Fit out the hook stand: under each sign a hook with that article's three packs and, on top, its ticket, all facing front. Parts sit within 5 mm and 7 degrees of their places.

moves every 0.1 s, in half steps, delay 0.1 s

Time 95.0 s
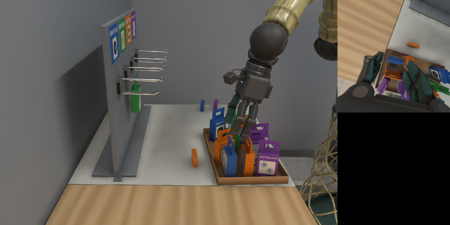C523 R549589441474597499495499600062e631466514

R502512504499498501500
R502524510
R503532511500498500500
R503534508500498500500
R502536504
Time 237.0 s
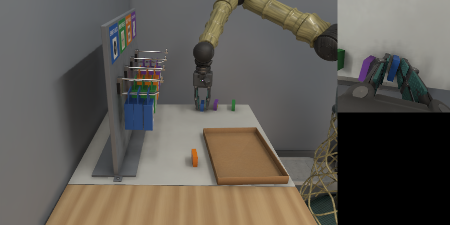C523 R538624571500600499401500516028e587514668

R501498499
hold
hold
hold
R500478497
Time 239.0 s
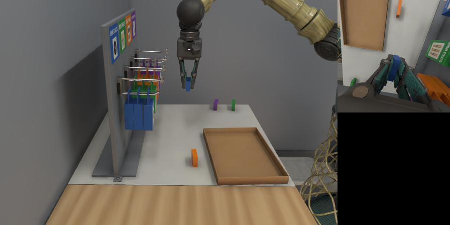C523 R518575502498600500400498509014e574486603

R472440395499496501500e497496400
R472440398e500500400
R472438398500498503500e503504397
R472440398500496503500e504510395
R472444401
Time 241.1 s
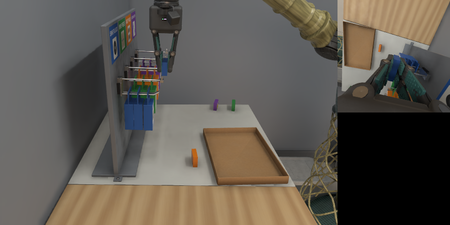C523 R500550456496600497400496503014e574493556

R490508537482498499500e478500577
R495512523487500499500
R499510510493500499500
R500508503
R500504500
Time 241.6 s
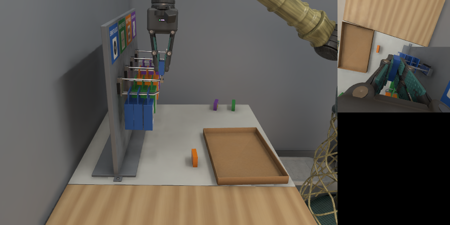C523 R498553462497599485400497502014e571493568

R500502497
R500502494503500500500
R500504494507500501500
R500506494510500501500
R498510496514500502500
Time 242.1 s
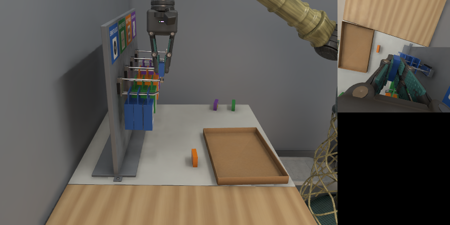C523 R498553462497599488400497502014e571494564

R497512497517500502500
R497514497516500501500
R497512497510500501500
R497506500504500501500
hold
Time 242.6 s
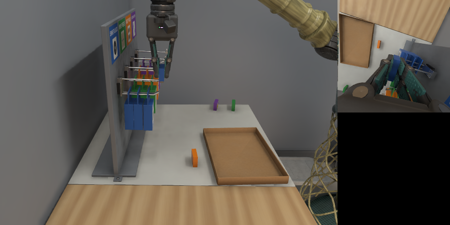C523 R498556461497600500400497502014e572495557

R497502500501500501500
hold
R497502500500500500515
hold
hold
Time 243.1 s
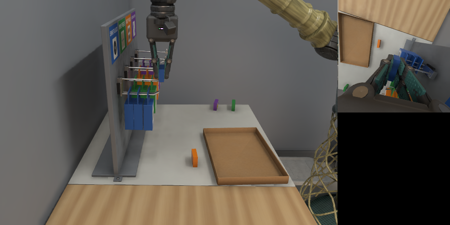C523 R498556461497600501400497502024e572495556

hold
hold
hold
hold
R500478500
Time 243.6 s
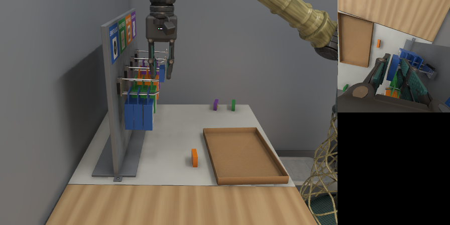C523 R498556461497600501400497501029e572495556

R503456500
R513438498
R523436499
R544454500500498500500e512470519
R564484499500494497500
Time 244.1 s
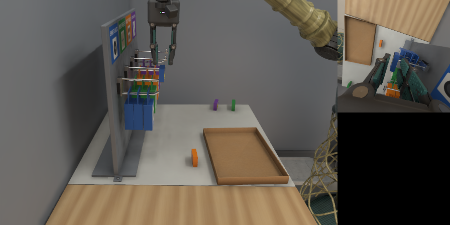C523 R501543461496600500400496501029e576489557

R561526499
R548564498500496497500
R538596497
R531612499500498497500e478524518
R531616499500498497500
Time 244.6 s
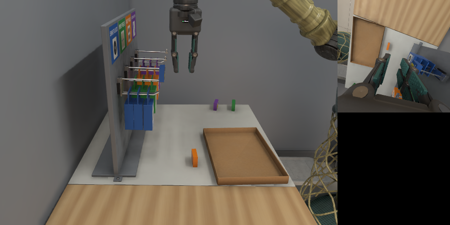C523 R515558460498600500400498498029e574489564

R531616499500496497500
R525618499
R520616499e476538500
R513612501499500499500
R506608500
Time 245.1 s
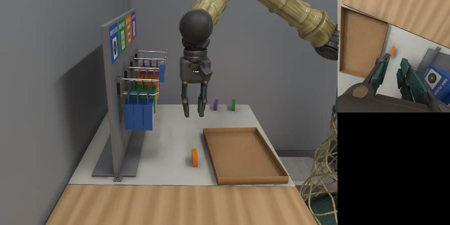C523 R522591460500600500400500495029e569498564

R504590498
R503568497
R501548501e490524496
R500530503e492518500
R500516500
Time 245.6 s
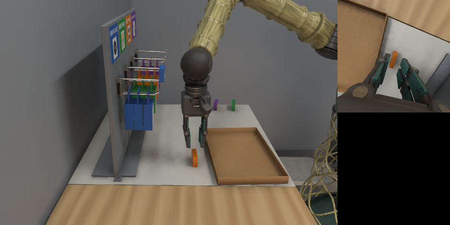C523 R522611460500600500400500495029e565505561

R501502499
hold
hold
R500500500
hold
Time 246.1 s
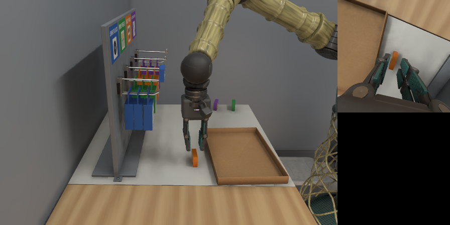C523 R522612460500600500400500495029e565506561

hold
hold
R500514500
R500530500
R501538501
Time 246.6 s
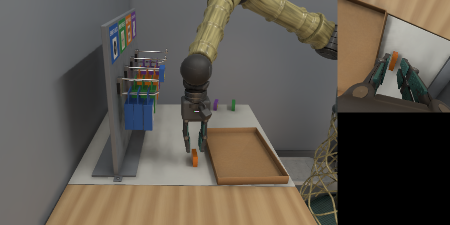C523 R522615460500600500400500495029e565507560

R501536501
R501534501
R501530499
R500518500
R500504500
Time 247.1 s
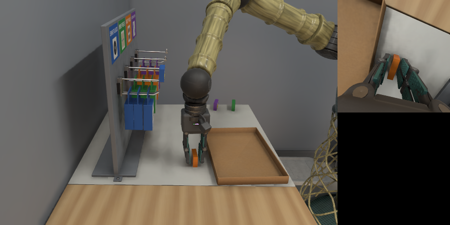C523 R522624460500600500400500495029e564510558

hold
R501498499499500501479
R500500500
hold
hold
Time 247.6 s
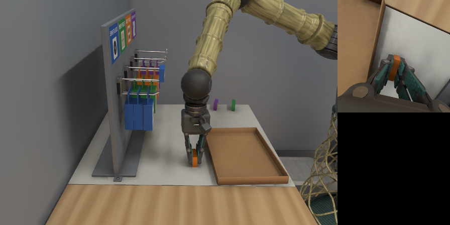C523 R522624460500600499400500495014e564510558

hold
hold
R500480500e499496507
R499458504e502484515
R494434524e506468535
R489418544500502500500e509456552
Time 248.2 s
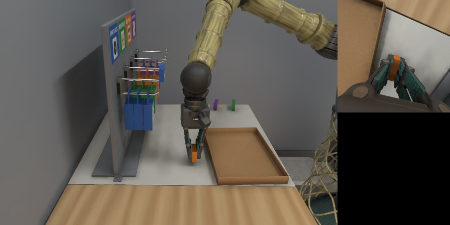C523 R522618461499600499400499495014e564509560

R484410562e510452566
R482412570503502500500e511454570
R479414573503504500500e513458574
R479414573e516462574
R478412575501502501500e517464573
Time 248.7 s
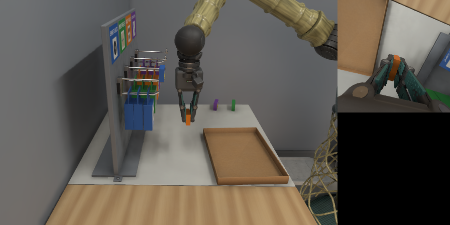C523 R516591481499600499400499498014e568494583

R478412575501502501500e519466571
R479412576501504501500e520468570
R479412573e521472566
R479412573501502501500e522476561
R479412573503502500500e522478559
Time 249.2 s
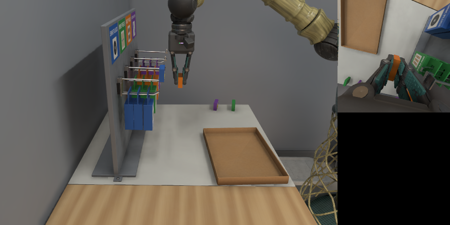C523 R511567502497600499400497501014e574486602

R480420569503504500500e521482552
R481428562
R482442552501502501500
R483458536
R481482521
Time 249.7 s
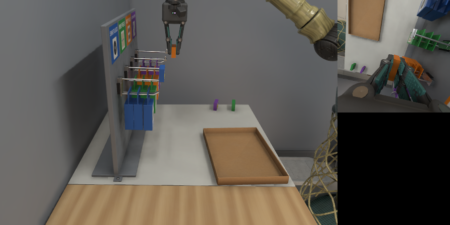C523 R506549518497600500400497503014e579482613

R481502509
R489508503
hold
hold
R501498499
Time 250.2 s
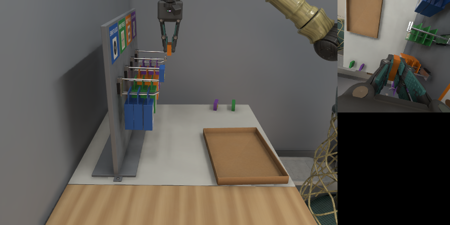C523 R503550519497600500400497503014e579483613

hold
hold
hold
hold
R495498512494500500500
R487498526486498501500
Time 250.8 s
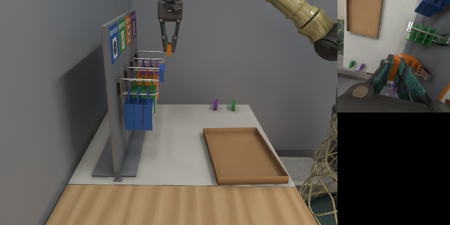C523 R503550519497600500400497503014e579483615

R484502535483498501500
R487508534483500501500e495532561
R492510520487500499500
R496510510493500499500
R499508501
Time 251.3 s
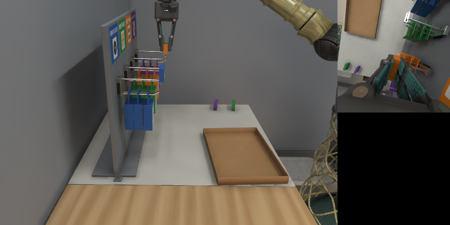C523 R499552527497599486400497502014e578490627

R501506499
R501502496501500501500
R501500496
R500502494507500501500
R500506494511500500500
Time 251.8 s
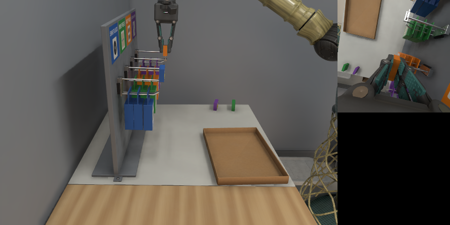C523 R499553527496599487400496503014e578489626

R500508494514500499500
R498510496516500501500
R497514497514500502500
R497510497510500501500
R497508497506500500500
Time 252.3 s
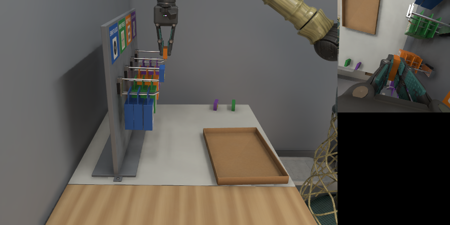C523 R499555526497600499400497502014e577486619

hold
R497502500500500503500
hold
hold
R497502500500500500515
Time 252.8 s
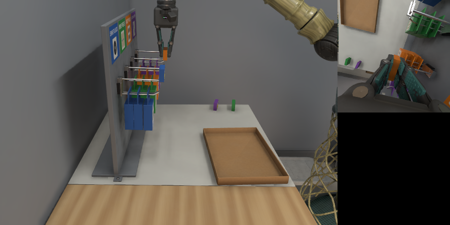C523 R499556526496600502400496502014e577486617

hold
R499500499
hold
hold
hold
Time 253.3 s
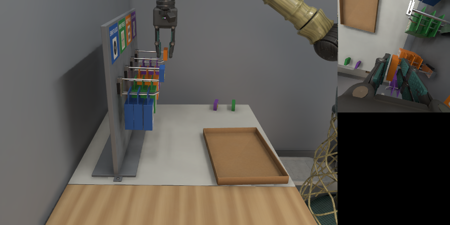C523 R499556526496600502400496502029e577486617

hold
R500478500
R503456500
R512444505500502500500e512486508
R523450516
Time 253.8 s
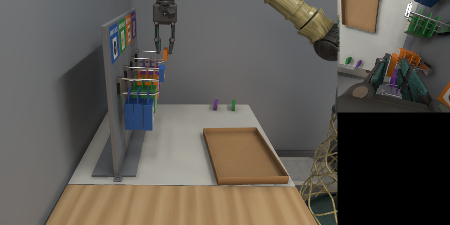C523 R499550526496600502400496502029e579484617

R541478538500506500500
R562508557499508499500
R578528569500510497500e531508596
R584542574500510497500e531520605
R581556572500510497500e531528602
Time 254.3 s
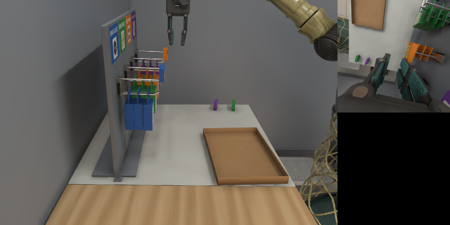C523 R515550540497600501400497509029e587484639

R579566568500510497500e528534597
R575574563500510497500e523542587
R569584561500510497500e519550580
R563594555500508497500e513556572
R556598549500506497500e508558562
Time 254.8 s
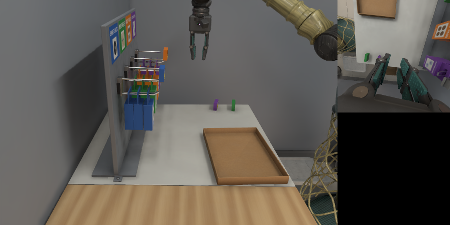C523 R535570557498600500402498518029e594496663

R551600545500506497500e507560555
R551600542501506499500e507564555
R544586538501506499500
R535568530e504552537
R529560524500504500500e500576541
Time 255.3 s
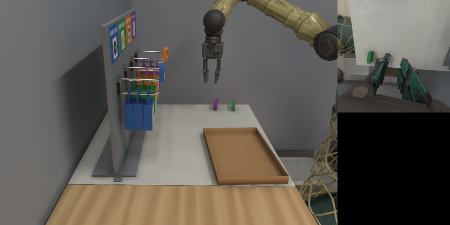C523 R548596569499600500403499524029e596513677

R528562523500504500500e495612547
R525562523500504497500e495626544
R515548514e496602528
R507532504e495566512
R504514498e497530506
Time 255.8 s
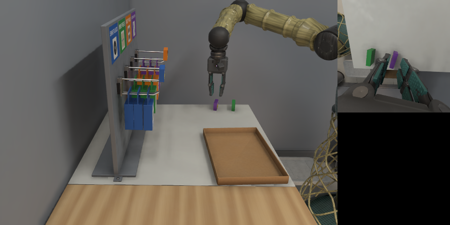C523 R554610574500600499404501527029e595538686

Re499510501
R503496497501500501500
hold
hold
R499502501
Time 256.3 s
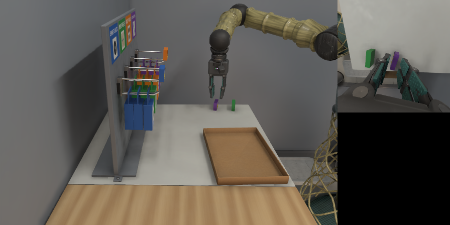C523 R554612574500600500404500527029e595542686

hold
R503498497
hold
hold
R499514501e497522500
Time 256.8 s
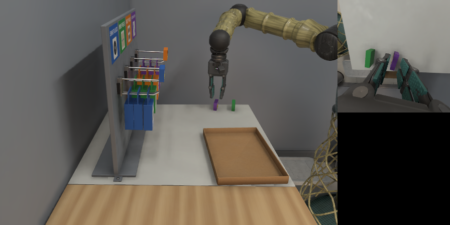C523 R554612574500600500404500527029e595541686

R497528500500498500500e496538504
R500534500e496536502
R500534500e497530503
R501532499e497530503
R501528499
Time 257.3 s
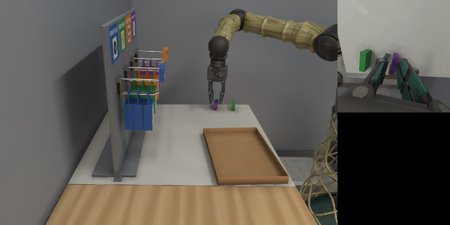C523 R554620574500600500403500526029e594550687

R500518500
hold
R501498499
R501498499499500501479
hold
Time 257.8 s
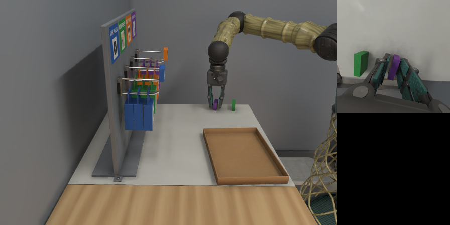C523 R554623574500600500403500526029e594551687

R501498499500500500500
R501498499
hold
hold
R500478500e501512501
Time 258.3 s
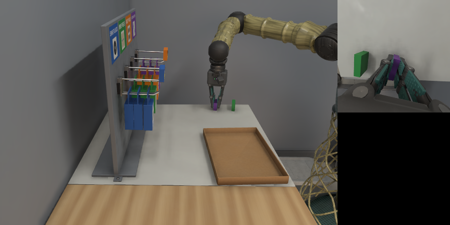C523 R554623574500600499403500526013e594551687

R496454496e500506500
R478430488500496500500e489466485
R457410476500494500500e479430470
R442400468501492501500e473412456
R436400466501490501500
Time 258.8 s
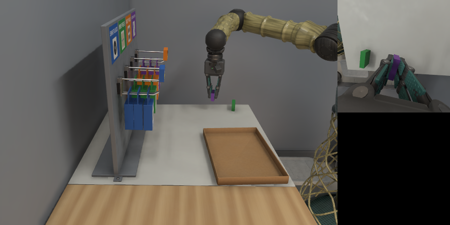C523 R547606571500600499403500523014e590540682

R435402467501490501500
R433402466500492503500
R435402464500492503500e482428448
R435400464500490503500
R433404466500490503500
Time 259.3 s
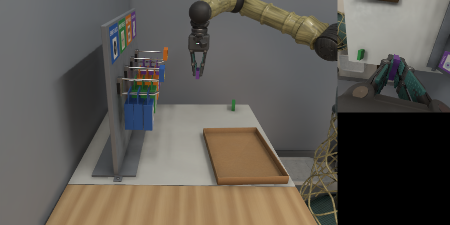C523 R528579562499600500401499514013e584517667

R435404467500492503500
R438406467500492503500e486448441
R442414468500492503500
R449432475500494503500
R458450480500494503500e497462456
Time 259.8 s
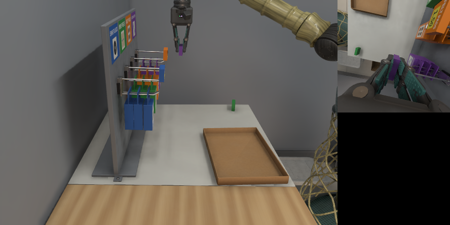C523 R511554553497600500400497506013e581502650

R468476490e497476470
R476496497
R487504499500500500500
R496502499
R501500499
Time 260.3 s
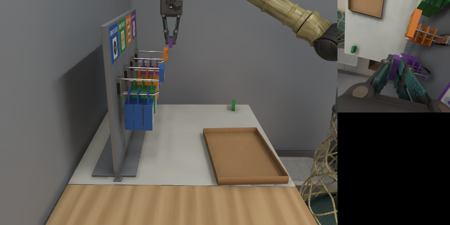C523 R504550552497600500400497504013e580499646

hold
hold
hold
hold
hold
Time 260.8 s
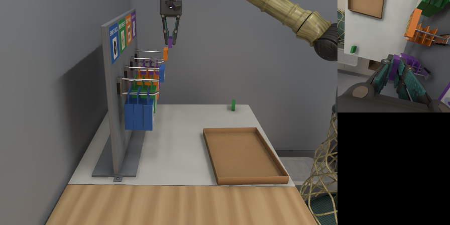C523 R504550551497600500400497504013e580499646

R496498513493498502500
R488498527487496502500
R485502537483496501500
R484508535483498501500
R491510522489500500500
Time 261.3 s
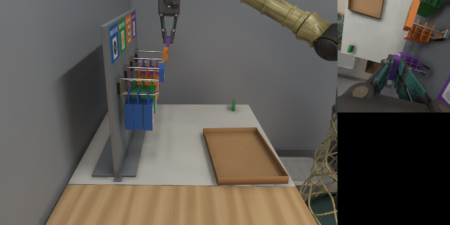C523 R501550558496599490400496502013e581504653

R496510510494500500500
R499508501
R501506499
R501502496
R503502494503500500500
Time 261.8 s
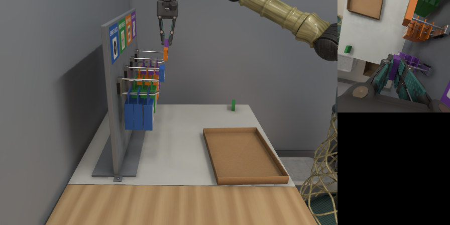C523 R500552560496599486400496502013e582508657

R501504493506500500500
R501506493510500501500
R498508496514502499500
R500508497517502499500
R498508496514500502500
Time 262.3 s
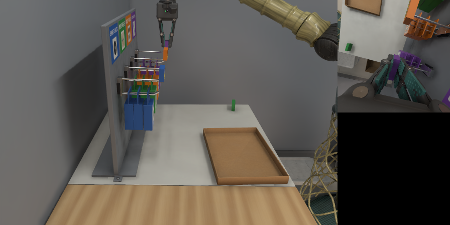C523 R500554559497600496400497502013e580504651

R498508496511500502500e494496483
R499506499e494502492
hold
hold
hold
R499500499500500500516
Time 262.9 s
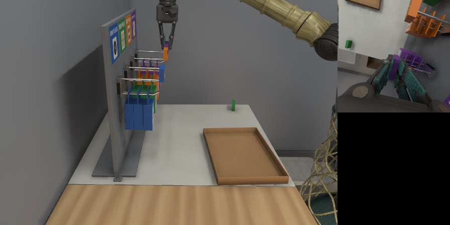C523 R500555558496600501400496502013e579503649

hold
hold
hold
hold
hold
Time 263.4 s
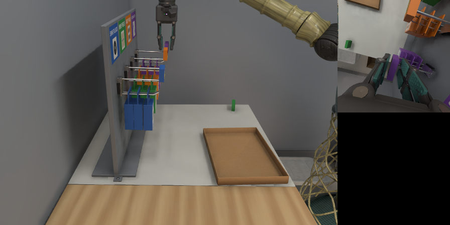C523 R500556558496600501400496502029e579503649

hold
R500478500
R503456500
R507436498
R511432500
